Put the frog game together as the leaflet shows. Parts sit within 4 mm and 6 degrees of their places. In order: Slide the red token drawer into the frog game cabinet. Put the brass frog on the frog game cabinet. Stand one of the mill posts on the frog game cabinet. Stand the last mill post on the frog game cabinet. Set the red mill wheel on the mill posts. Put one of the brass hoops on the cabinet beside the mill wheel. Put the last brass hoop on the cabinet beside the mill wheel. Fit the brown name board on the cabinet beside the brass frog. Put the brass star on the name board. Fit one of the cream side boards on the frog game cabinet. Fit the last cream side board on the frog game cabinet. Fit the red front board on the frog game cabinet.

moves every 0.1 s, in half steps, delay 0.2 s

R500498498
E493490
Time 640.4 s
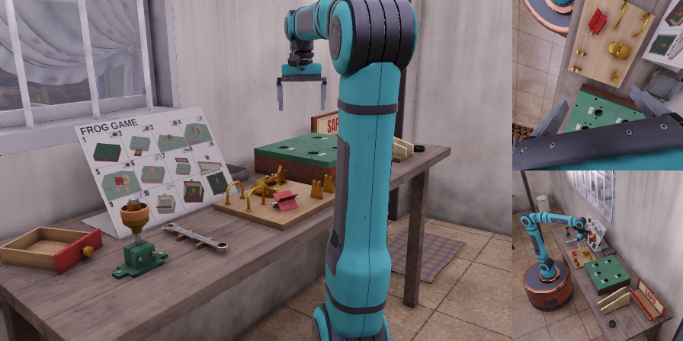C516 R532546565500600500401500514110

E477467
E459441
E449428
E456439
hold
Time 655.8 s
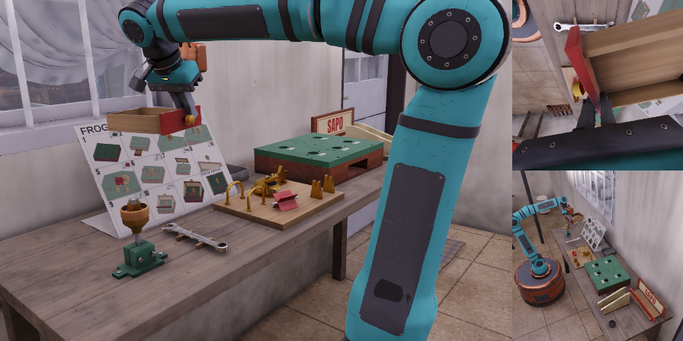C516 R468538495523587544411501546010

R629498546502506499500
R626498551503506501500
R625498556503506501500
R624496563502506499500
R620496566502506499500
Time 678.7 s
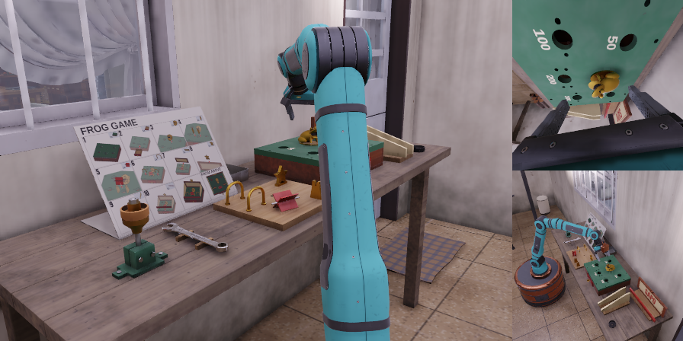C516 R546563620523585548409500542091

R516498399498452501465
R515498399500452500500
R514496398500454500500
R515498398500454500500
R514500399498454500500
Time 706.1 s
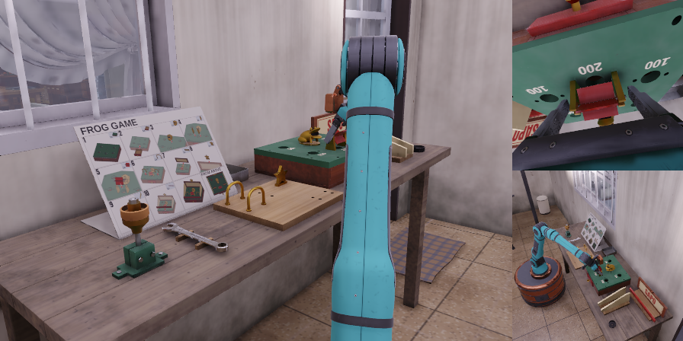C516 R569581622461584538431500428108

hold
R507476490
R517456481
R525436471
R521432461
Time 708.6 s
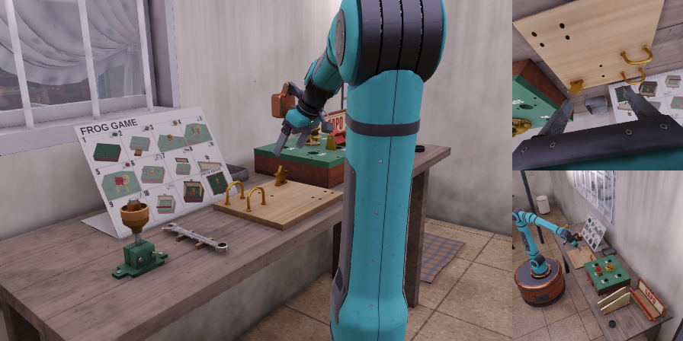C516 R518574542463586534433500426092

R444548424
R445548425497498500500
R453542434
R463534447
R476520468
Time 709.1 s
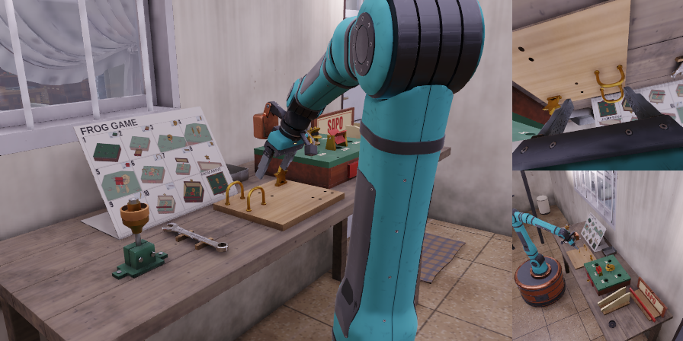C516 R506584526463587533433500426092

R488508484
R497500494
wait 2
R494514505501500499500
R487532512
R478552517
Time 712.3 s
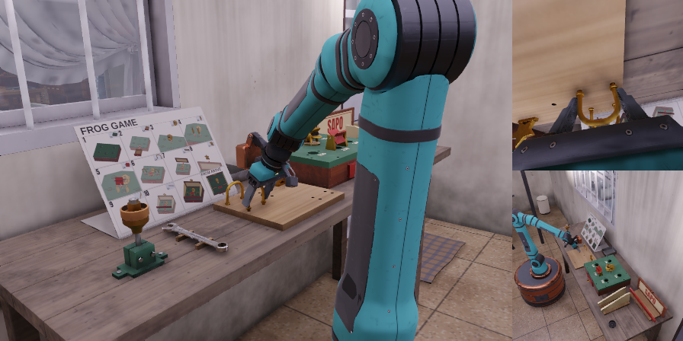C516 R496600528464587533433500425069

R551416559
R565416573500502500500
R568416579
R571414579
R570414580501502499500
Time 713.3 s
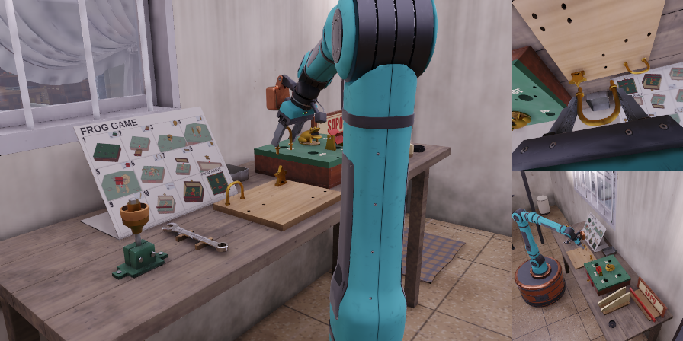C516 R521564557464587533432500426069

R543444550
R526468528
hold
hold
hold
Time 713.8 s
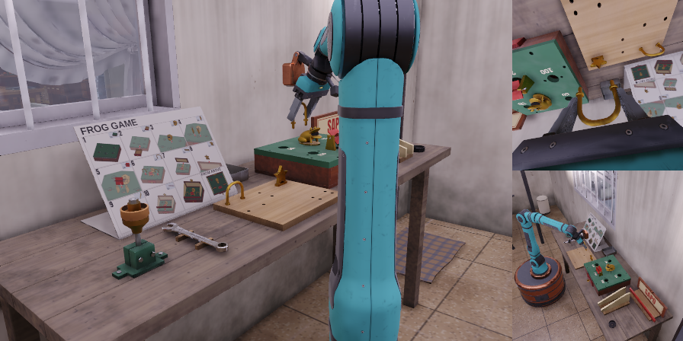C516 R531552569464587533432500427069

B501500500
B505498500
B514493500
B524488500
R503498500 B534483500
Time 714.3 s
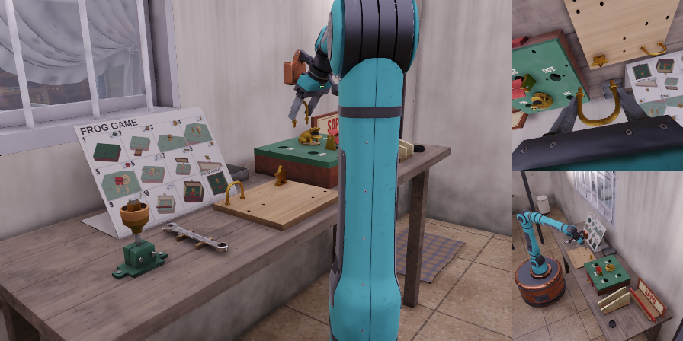C516 R532551571465587534431500427069

B542479500
B549476500
B555473500
B559471500
B562470500
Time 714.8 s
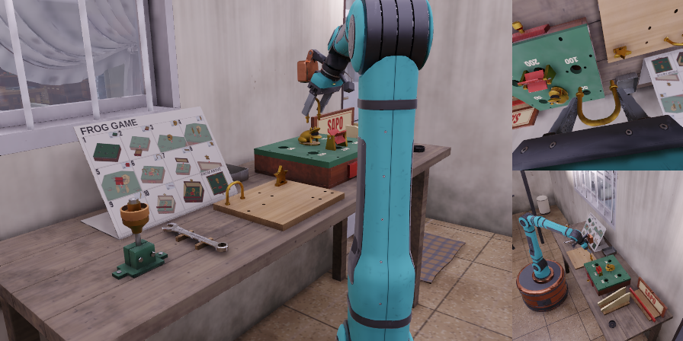C516 R546552592465587533431500427069

B562470500
B562470500
B559471500
B555473500
B549476500
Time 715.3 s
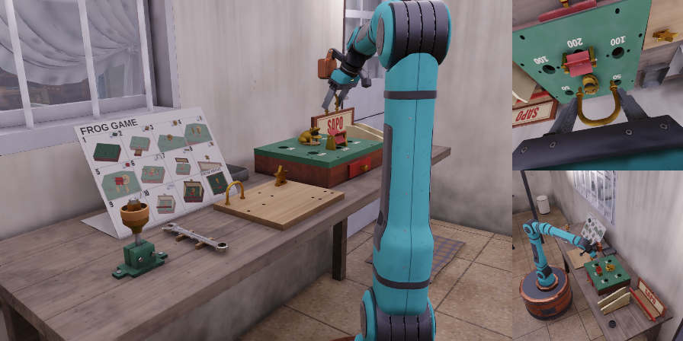C516 R567552622465587533432500427069

B542479500
B533483500
B524488500
B514494500
hold
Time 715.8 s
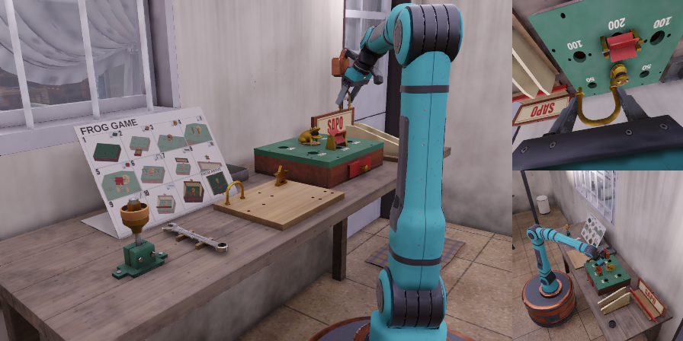C516 R580552640464587533432500427069

hold
hold
hold
hold
hold
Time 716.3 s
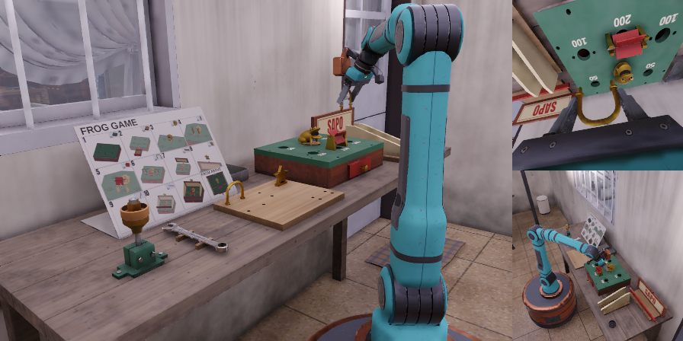C516 R580552641465587533432500427069

hold
R503520503
R507546507
R514580515
R516596517
R515598516
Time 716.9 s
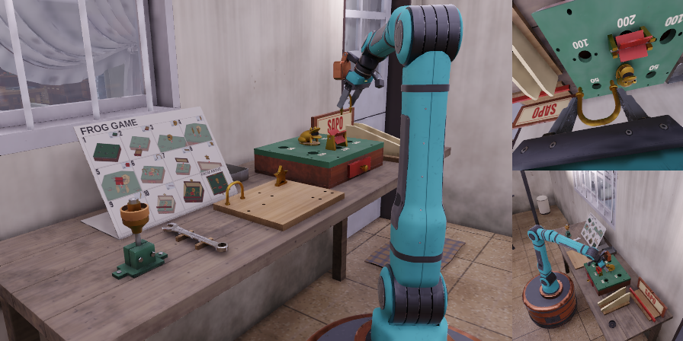C516 R581559643465587533432500427069

R512588513
R507572507
R504554502
R501534499
hold
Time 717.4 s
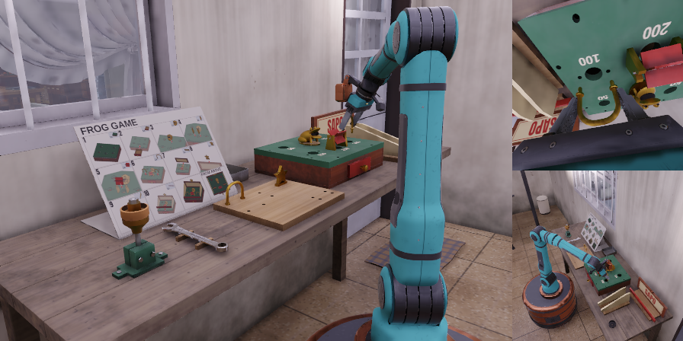C516 R583578646464587533432500427069

hold
hold
hold
R500504497500502500500
R501512499
R500516500
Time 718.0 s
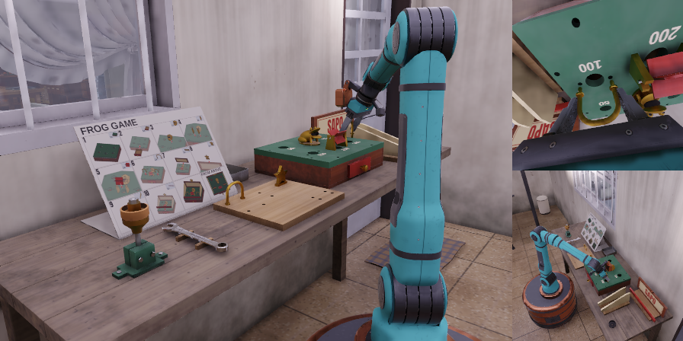C516 R583580646465587534431500427069

R500518500
R499520499
R500522497
R500516497
hold
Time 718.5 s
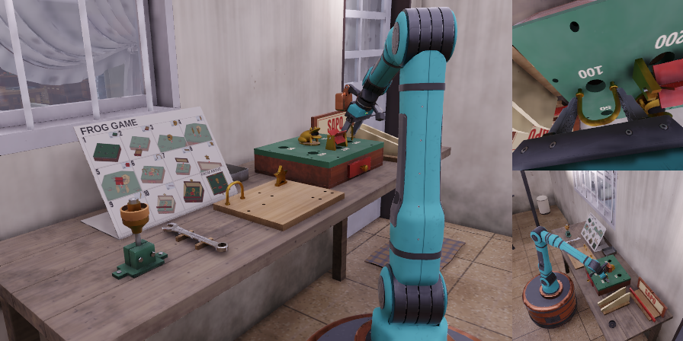C516 R583585646465587534431500428069

hold
R500500497500500500510
hold
hold
hold
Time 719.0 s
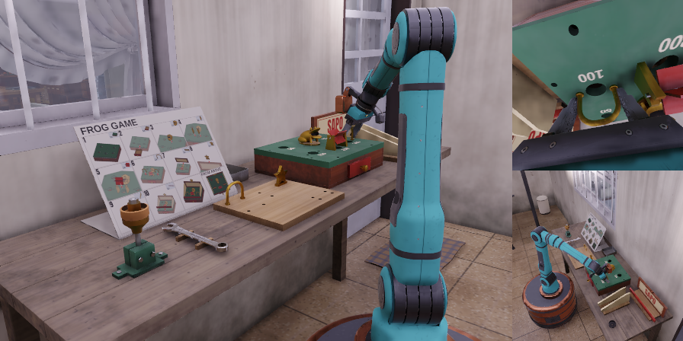C516 R583586646465587534431500428079

hold
hold
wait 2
R509476492
R517454483
R527432474
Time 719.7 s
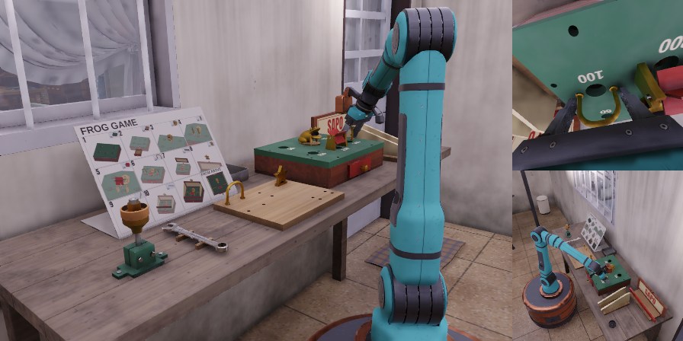C516 R584585646465587534431500428079

R528424468
R522414468
R508410465
R476422449
R442440428
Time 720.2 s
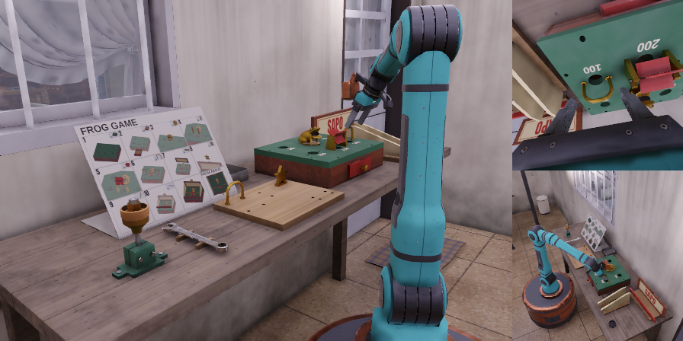C516 R589569640465587534431500428079

R417464411500498500500
R409480405500498500513
R405492403
R404496401
R404498401
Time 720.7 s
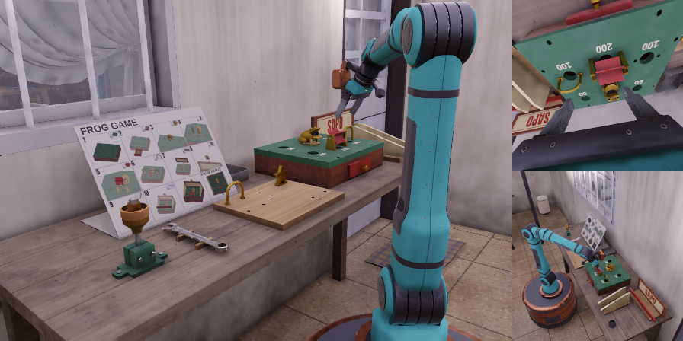C516 R572561622465587534431500427092

R404498401
R407498401
R407496401500498500500
R407496401
R404498401
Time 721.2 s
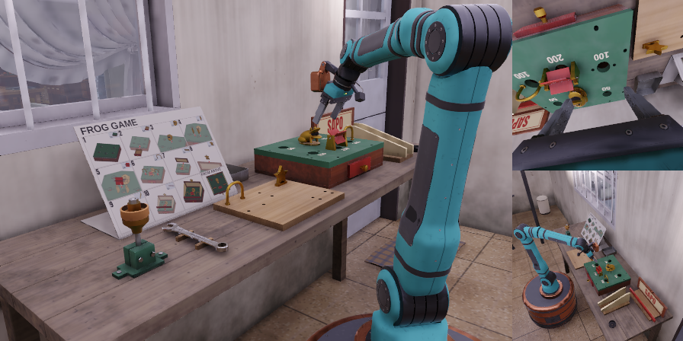C516 R551561601465587534431501427092

R404498401499498501500
R404498401
R406502402
R404508403499498501500
R407518406
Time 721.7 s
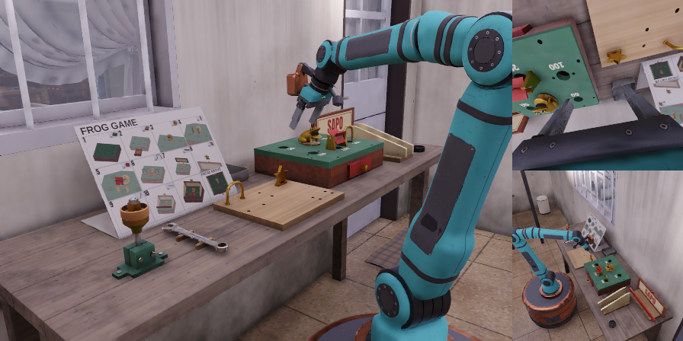C516 R531561579465588533432501427092

R411526410
R419536415
R423542422
R427546426
R429550429499498501500
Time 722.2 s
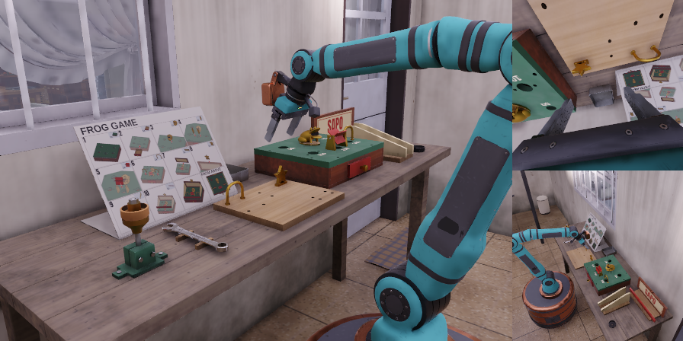C516 R512567560465588533432501426092

R432554429
R431556430
R431556430499498499500
R432554432
R441550440
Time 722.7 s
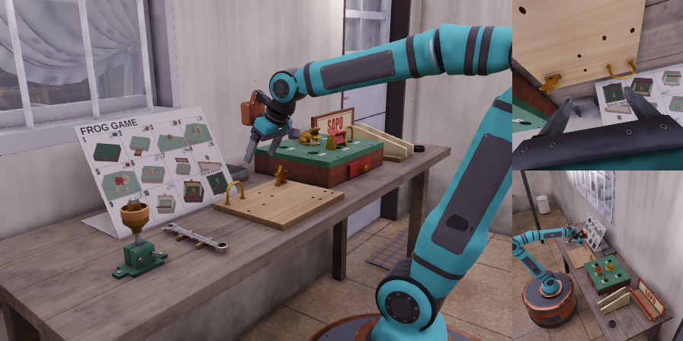C516 R496580544465588532433501426092

R452540449
R469524469
R485510484
hold
hold
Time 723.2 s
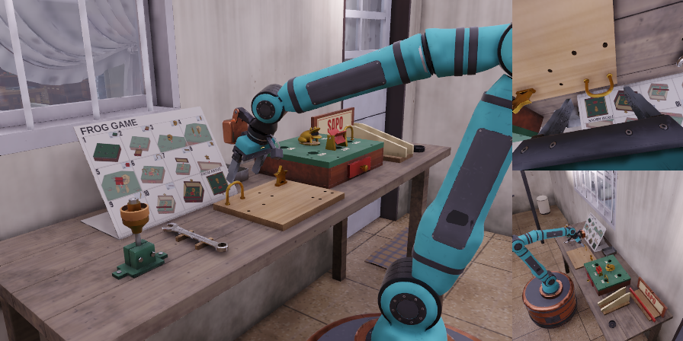C516 R488587536465588532433501426092

hold
R494514505
R488532511499498501500
R479554519
R475562520
R476558518
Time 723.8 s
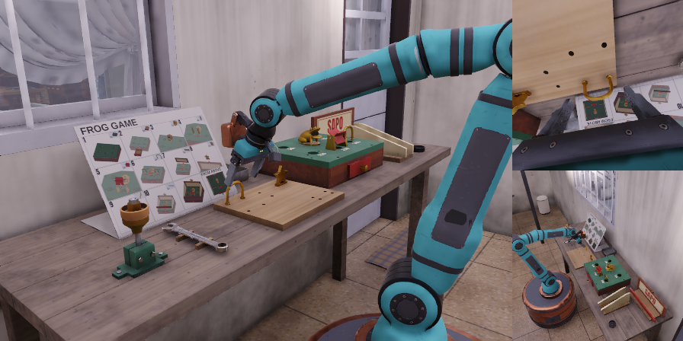C516 R486592538464588531434499425092

R481548514
R486536512
R489526509
R494516505
hold
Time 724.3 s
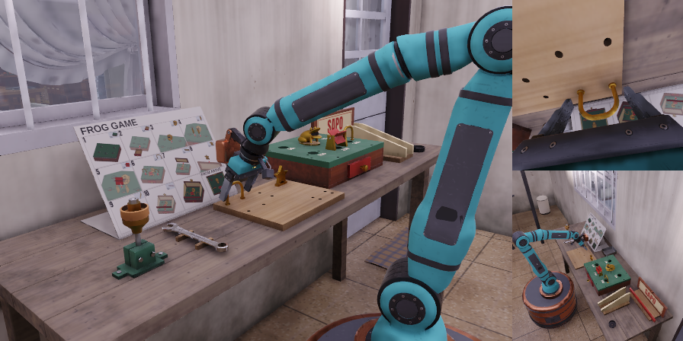C516 R482603541464588531434499425092

hold
hold
R500498497500500500460
R500498497500500500460
R500498497500500500460
R502496499500500500460
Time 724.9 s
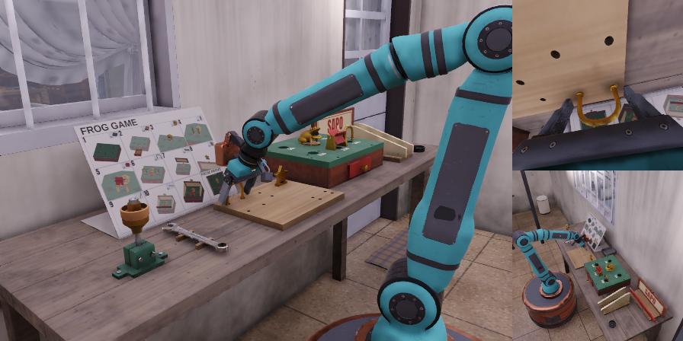C516 R481604542464588531434499425080

R502496499500500500490
R502496499500500500490
R500498497500500500490
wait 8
R502478499
R502460499
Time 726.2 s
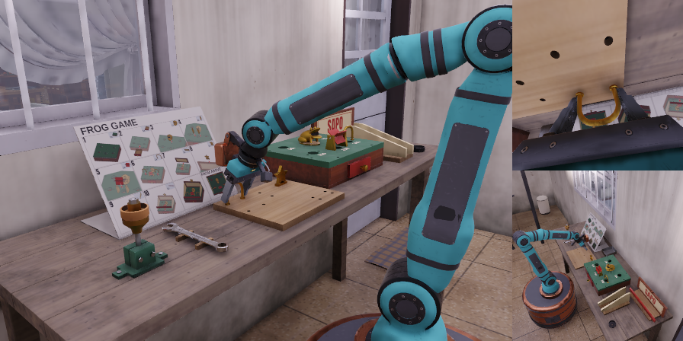C516 R481604542464588531434499425069

R510438505
R520428514
R543426540501502502500
R564428561
R579434577
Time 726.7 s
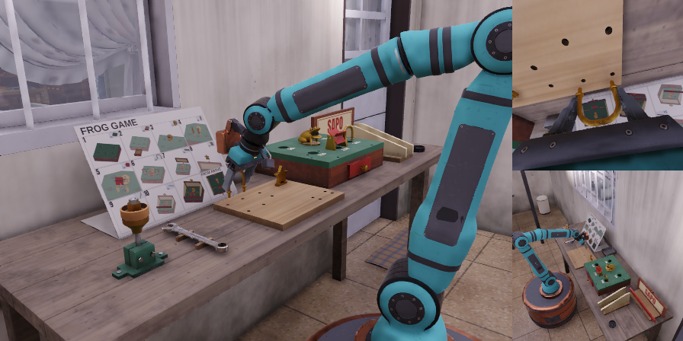C516 R484592544464588530434499425069

R584438583501502499500
R588448587
R593460589
R596474592501502499500
R597486593
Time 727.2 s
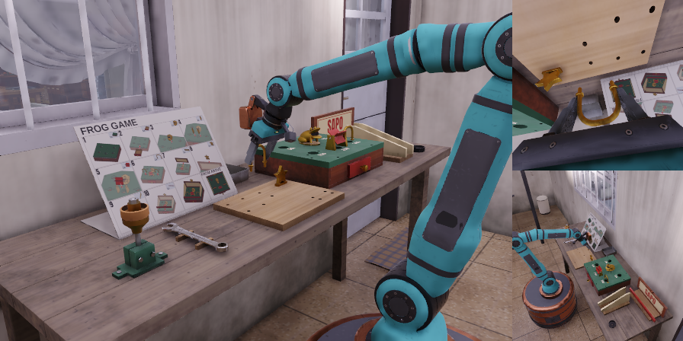C516 R502580563464588531433499426069

R596490594
R594492595501502499500
R597490595
R597488595500504497500
R598486595
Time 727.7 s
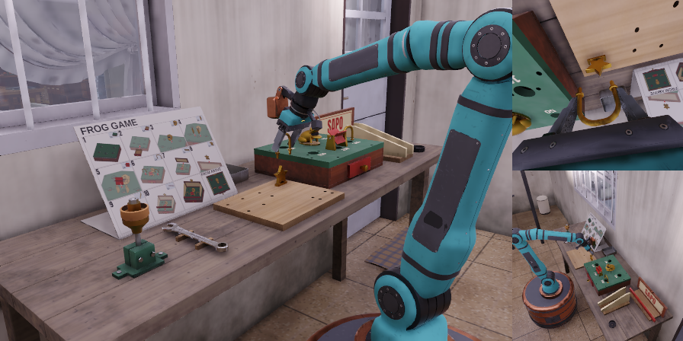C516 R523577583464588531433499426069

R594488593
R588490585
R575498572
R549514547
R525532523
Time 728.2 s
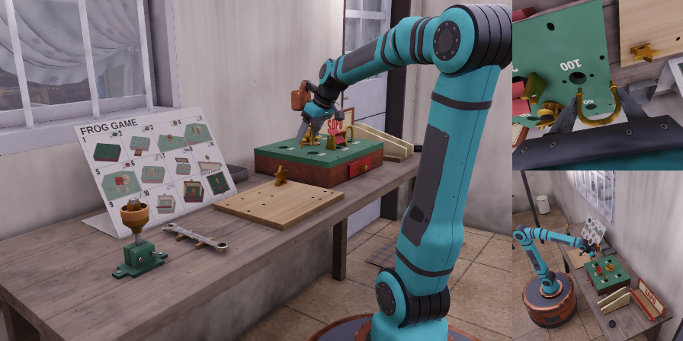C516 R543575603465588531432499427069

R508530506
hold
hold
hold
R499504499
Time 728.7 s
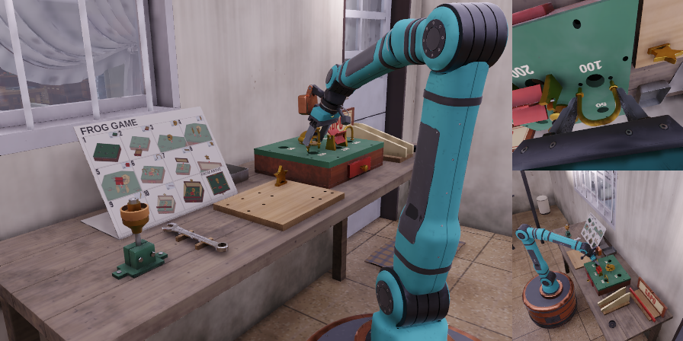C516 R546580606466588532431500427069

R499510499501502501500
R499514499
R499514499
R501514499501500499500
R501514499
R501516499
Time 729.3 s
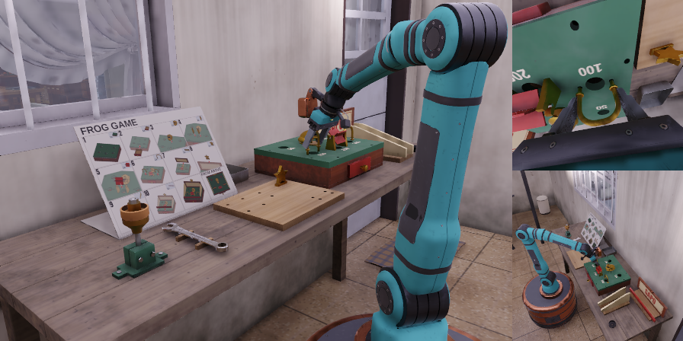C516 R546583606466588533431500428069

R500516497
R500512497
hold
hold
R501502499499500499510
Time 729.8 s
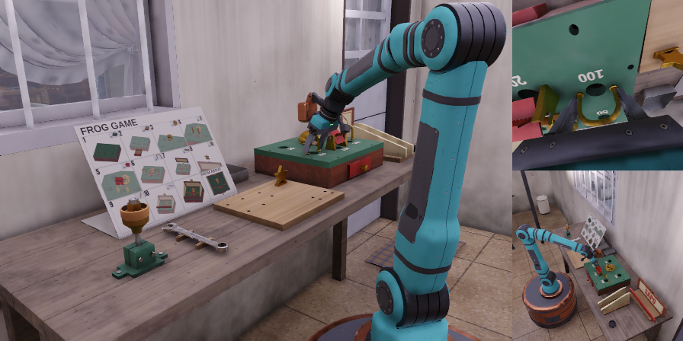C516 R546586606466588533431500428069

hold
hold
hold
hold
hold
R507476490
